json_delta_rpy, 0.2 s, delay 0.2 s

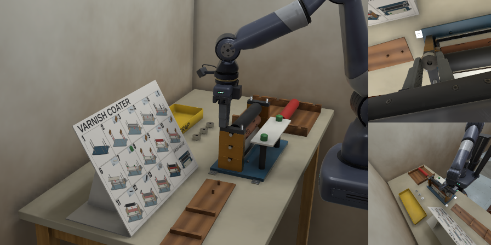R 461 148 160, 0 0 -100, 9 -100 0, 27. Base. Camera 14 1480 705, 37 -85 -37, -92 -40 2

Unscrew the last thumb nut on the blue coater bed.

{"arm": {"position": {"x": -0.2, "y": 0.0, "z": 0.3}, "grip": 0.36}}
